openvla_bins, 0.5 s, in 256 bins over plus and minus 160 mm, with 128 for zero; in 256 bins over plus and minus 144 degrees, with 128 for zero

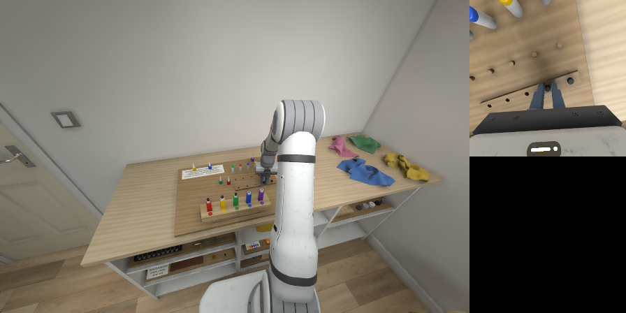R 161 136 862, 0 79 62, 100 1 -2, 15. Base. Camera 679, 0 -79 -62

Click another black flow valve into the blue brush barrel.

128 126 126 128 128 128 1 128 128 128
